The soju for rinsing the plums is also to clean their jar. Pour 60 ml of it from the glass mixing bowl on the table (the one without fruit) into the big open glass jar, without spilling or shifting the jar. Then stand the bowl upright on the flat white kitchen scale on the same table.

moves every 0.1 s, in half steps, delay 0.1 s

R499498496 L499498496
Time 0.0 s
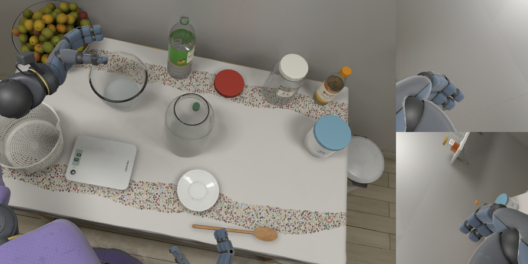C568 R519683267468491595589531533083t517489604i526592607m507592607e559723184 L464669366596499527525462411083t517511604i526408607m507408607e383717350

R499492496 L497492497
R497480495e496488499 L497480495e502486500
R495464495e493474496 L497464495e500470498
R495452495e490464492 L496450493e506460499
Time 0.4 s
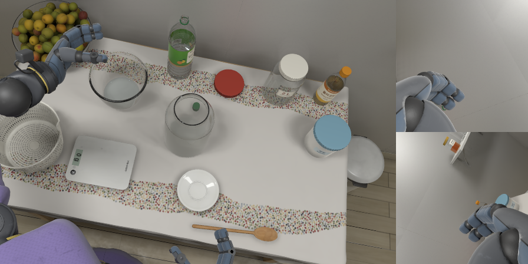C568 R518679267468491594589530533083t517489604i526592607m507592607e558719184 L464665366596499527525462411083t517511604i526408607m507408607e383713350

R497446497e490458494 L497442495502500500500e515458500
R501448498e492458492 L500446498e510458500
R501456498e492464492 L501454498e504460499
R499456496e492466492 L501456498e504462499
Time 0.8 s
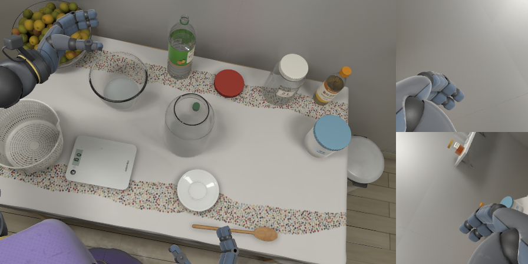C568 R518668267468492594589531533083t517489604i526592607m507592607e556710182 L463654366596499527525463411083t517511604i526408607m507408607e385704350

R499454496e492464494 L499456496e501460498
R500458498e492466492 L499458496e499460496
R500458498e492464492 L500456498e501458498
R501460498e492466492 L502458500e499458496
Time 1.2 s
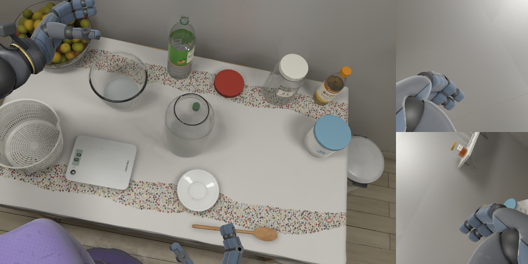C568 R518659267468491594589531533083t517489604i526592607m507592607e554702181 L463645366596499527525463411083t517511604i526408607m507408607e384695349

R501470498e493476489 L501470498e490462494
L501486498498500500500e493482498
R500496498
hold
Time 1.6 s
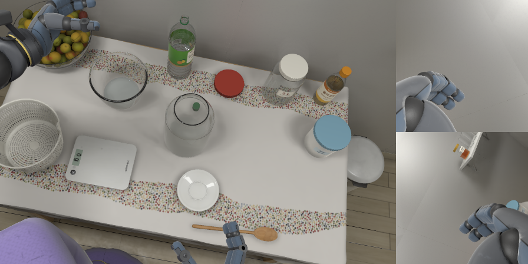C568 R519656267469492595589531532083t517489604i526592607m507592607e553698179 L464641366596499527525462411083t517511604i526408607m507408607e383690348

hold
hold
hold
hold
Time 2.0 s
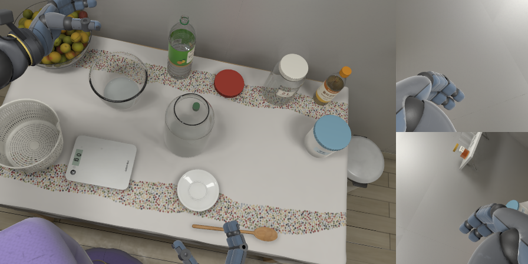C568 R519656267468491595589531533083t517489604i526592607m507592607e553698180 L464641366596499527525462411083t517511604i526408607m507408607e383690348

L505500495498502499500
L513506495495506497500
L521510493492510494500e502502500
L526514489487514491500e502506500
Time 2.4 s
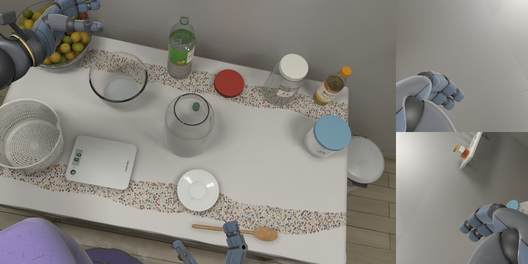C568 R519655267468491595589531533083t517489604i526592607m507592607e553698180 L467643366597498523520458411083t517511604i526408607m507408607e383690348

L532518486483516490500e500506500
L539524484477518489500e504506501
L545528481472520486500e504506501
L550534477467522484500e504510501
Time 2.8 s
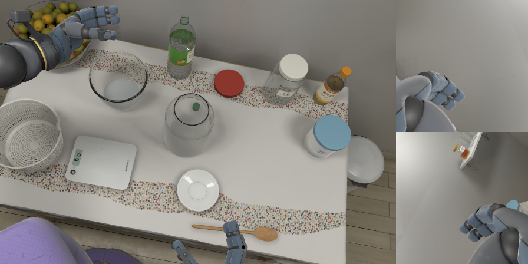C568 R519655267468491595589531533083t517489604i526592607m507592607e553698180 L476648362599492511504443418083t517511604i526408607m507408607e384692348

L549538475460524481500e506516500
L551540473452524481500e509518502
L550542471445524479500e506516500
L548544469439522478500e502516500
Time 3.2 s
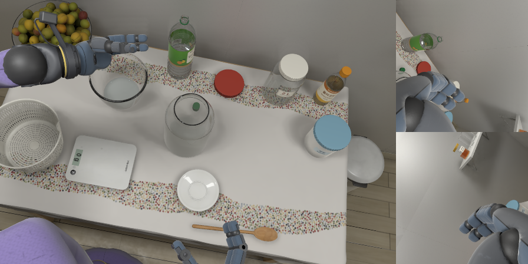C568 R519655267468491595589531533083t517489604i526592607m507592607e554698180 L487657357598478498481419444083t517511604i526408607m507408607e385695348

L544544470433520478500e504518499
L542544471426520477500e504520499
L539544476420516477500e506522499
L534544481414512478500e501524498
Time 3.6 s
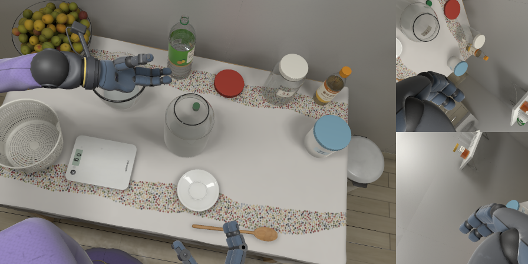C568 R519655267468491595589531533083t517489604i526592607m507592607e554698180 L497667352592461502461408498083t517511604i526408607m507408607e385699348

L530544488408510480500e503524497
L526544498404506481500e503524497
L522546507400502480500e501526496
L518550516398498480500e503526495
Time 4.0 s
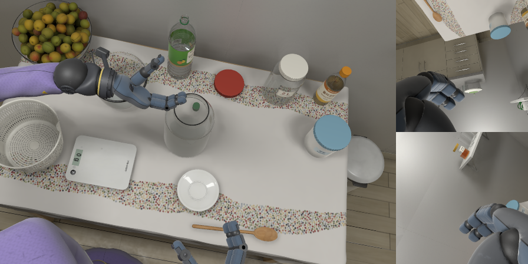C568 R519655267468491595589531533083t517489604i526592607m507592607e554698180 L503677353586457529449438559083t517511604i526408607m507408607e385704347

L513556528396494481500e500526494
L507562537396490481500e500526494
L501570545398484480500e498526492
L495580553399480482500e498526492
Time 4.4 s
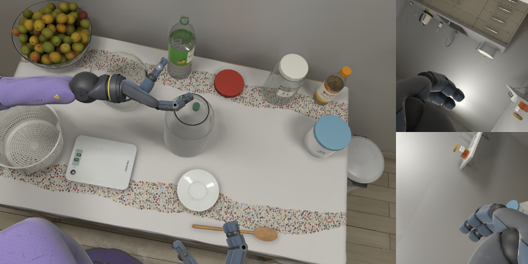C568 R519655267468491595589531533083t517489604i526592607m507592607e553698180 L505690360579477557441496580083t517511604i526408607m507408607e385708346

L487588555402476481500e498524492
L479598557406470480500e494524491
L469604559411466481500e496522491
L461608557417462482500e494520491
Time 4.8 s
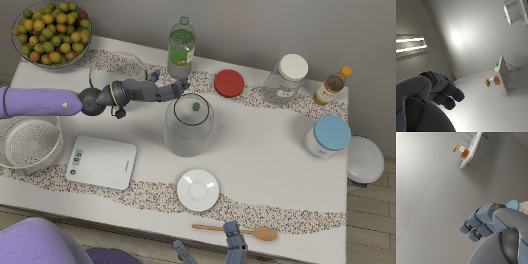C568 R519655267468491595589531533083t517489604i526592607m507592607e553698180 L501715376563521575431560540083t517511604i526408607m507408607e383714344

L451612550423460482500e494520491
L443614543430456485500e494520491
L437612538436454485500e496520491
L431608530445454487500e496518491
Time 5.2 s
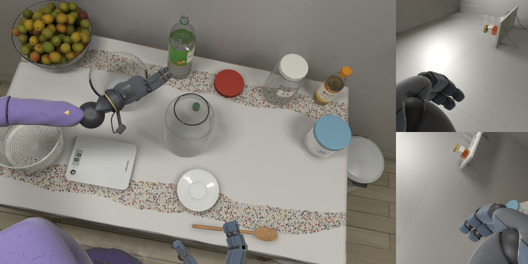C568 R519655267468491595589531533083t517489604i526592607m507592607e554698180 L488741386544555571438576480083t517511604i526408607m507408607e381718342

L427602522454454489500e496516491
L427594514458456490500e496516491
R499498496 L428584510465458492500e496514491
L431576503472460495500e496512493
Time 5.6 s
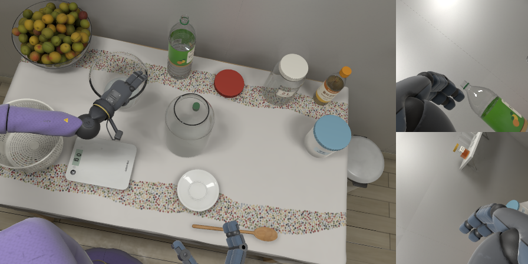C568 R519655267468491595589531533083t517489604i526592607m507592607e553698180 L472763390527574562457567439083t517511604i526408607m507408607e379721340

L436564500478464495500e499512494
L442554498483470498500e497510495
L448542497485474500500e497508495
L457534494489478499500e499508496
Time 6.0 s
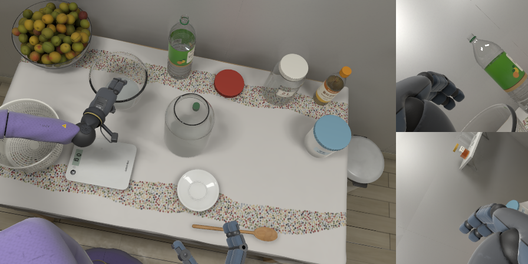C568 R519655267468491595589531533083t517489604i526592607m507592607e554698180 L460775390517581556474559423083t517511604i526408607m507408607e378722339

L469522493494484500500
L480514495496490501500
L489504497498494500500
hold
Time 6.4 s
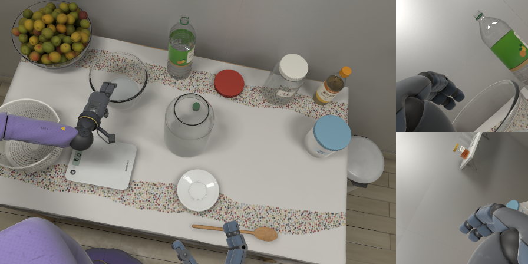C568 R519655267468491595589531533083t517489604i526592607m507592607e554698180 L454781390511584554483555418083t517511604i526408607m507408607e377723338

hold
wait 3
L501494496
hold
L499494496
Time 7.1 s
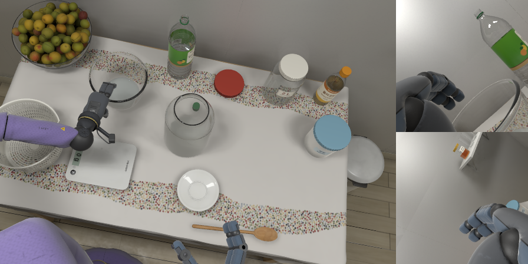C568 R519655267468491595589531533083t517489604i526592607m507592607e554698180 L454780389511584554483555418083t517511604i526408607m507408607e377723338

hold
hold
L498502500498500500500t500492501i500508500m500508500
L499510504494500501500t500489501i500512500m500512500
L502526508490500500500t500488501i500512500m500512500
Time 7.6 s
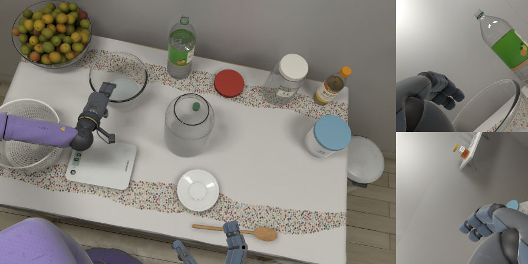C568 R519655267468491595589531533083t517489604i526592607m507592607e554698180 L454781390510584553483554417080t517507605i526412607m507412607e378724338

L500540510486500501500t500487500i500512500m500512500
L500548510486500503500t500487500i500512500m500512500
L500550510488500503500t500487500i500512500m500512500
L502554508490500502500t500489500i500512500m500512500
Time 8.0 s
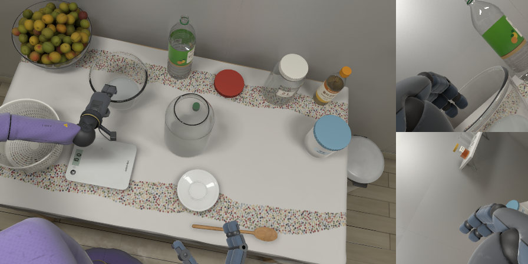C568 R519655267468491595589531533083t517489604i526592607m507592607e554698180 L455791392509589544482545413049t517492606i526427607m507427607e381728337

L501550506494500501500t500496500i500502500m500501500
L501540504496500501500t501488498i500507498m500503499
L499528502t500498500i500506500m500506500
L500516502t500498500i500505500m500505500
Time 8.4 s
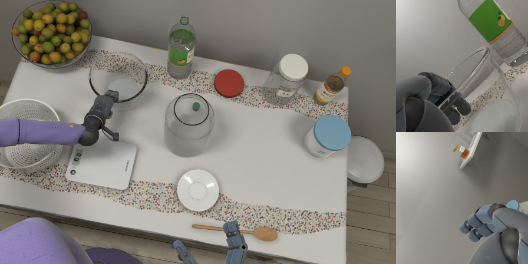C568 R519655267468491595589531533083t517489604i526592607m507592607e554698180 L455800394508591540482541411035t517483605i526433607m507433607e384732335

L500506500t499500501i500504501m500504501e509500502
Lt500495499i500503499m500500499
Lt501487497i500507497m500503498
Lt501485496i500509496m500503498
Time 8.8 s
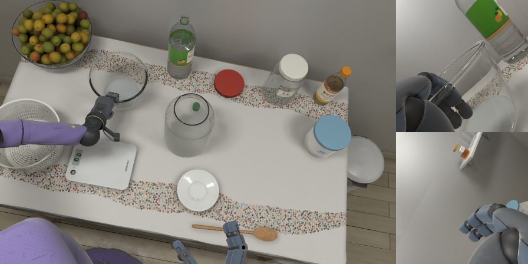C568 R519655267468491595589531533083t517489604i526592607m507592607e554698180 L455803394508591540482541411025t517480605i526439607m507439607e386733335

Lt501487496i500509497m500503499
Lt501486495i500512496m500504499
L499498496t501489496
Lt501489496i500514495m500506499
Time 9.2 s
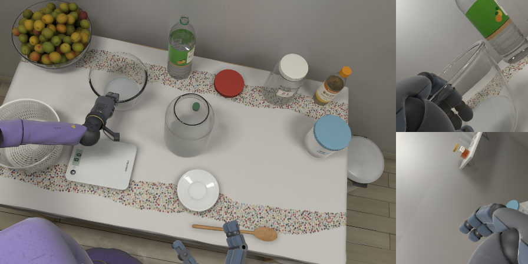C568 R519655267468491595589531533083t517489604i526592607m507592607e554698180 L455803394508591540482541411001t518462600i526446604m507446604e386733335

Lt501490496i500514495m500506499
Lm500506499
Lt501489495i500515494m500507498
Lt501488495m500507498
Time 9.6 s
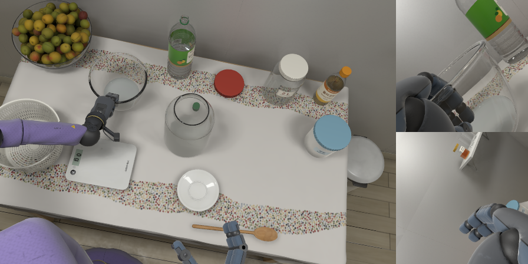C568 R519655267468491595589531533083t517489604i526592607m507592607e554698180 L455803394508591540482541411000t518461601i526447605m507447605e386733335

Lt501487495
Li500515494m500507498
Lt502487494i500515493
hold
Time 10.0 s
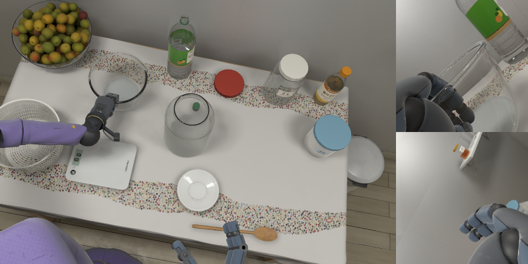C568 R519655267468491595589531533083t517489604i526592607m507592607e554698180 L455803394508591540482541411000t518461602i526448605m507448605e386733335

hold
hold
hold
hold
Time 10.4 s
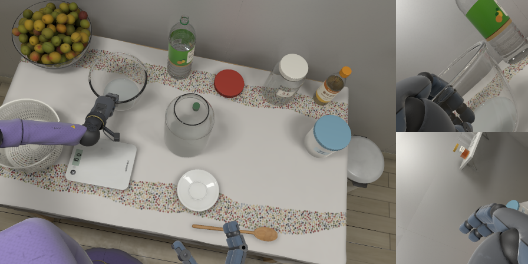C568 R519655267468491595589531533083t517489604i526592607m507592607e554698180 L455803394508591540482541411000t518461602i526448605m507448605e386733335

L499496496
L499488496502500500500
L501466496506502499500
L503438495507502496500t501485493i500517492m500509497
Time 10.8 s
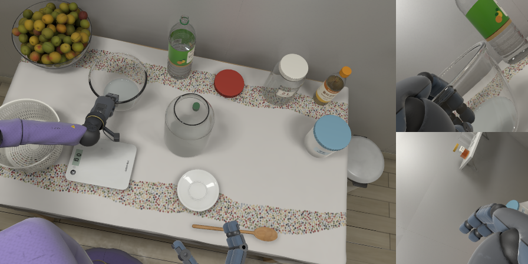C568 R519655267468491595589531533083t517489604i526592607m507592607e554698180 L455802394508591540482541411000t518462602i526448605m507448605e385732335

L508412492509504494500
L513392486510506491500t502481491i500514494m500506498
L518384483508508490500t503476488i500511495m500503499
L524384482505508488500
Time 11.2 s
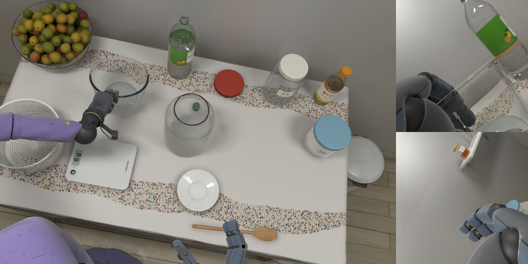C568 R519655267468491595589531533083t517489604i526592607m507592607e554698180 L457787392513589543480545413004t517472606i526452605m507452605e380725338

L528386481507510488500e487454516
L532392478505512486500t504471486e491456513
L533398475500512485500e494464510
L536398472500512485500e498470509
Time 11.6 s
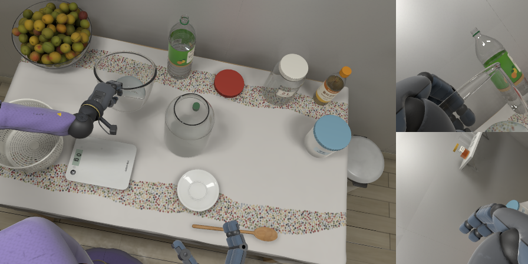C568 R519655267468491595589531533083t517489604i526592607m507592607e554698180 L464763387524588541477546414004t517471605i526451605m507451605e375712341

L539402467500512484500e500474508
L541404467498514482500
L545408466498514482500
L547410464497514480500
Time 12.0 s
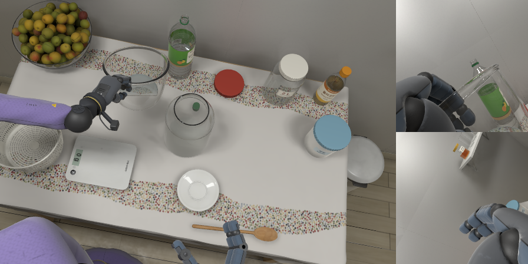C568 R519655267468491595589531533083t517489604i526592607m507592607e554698180 L473744381537586534474545414004t517471605i526451605m507451605e375707343

L550414461495514479500
L554420460495516479500
L557426457493516479500
L559430454490516478500t504471486i500511495m500503499
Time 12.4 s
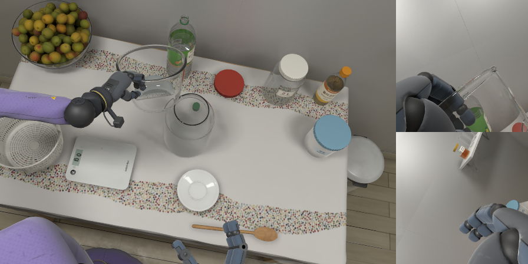C568 R519655267468491595589531533083t517489604i526592607m507592607e554698180 L483730374550583525471543414005t517470605i526450605m507450605e378708344

L561438454490514476500e543518508
L563448453490514476500e549520506
L564458451488516476500m500508496e550526502
L565468449488516476500e551534498
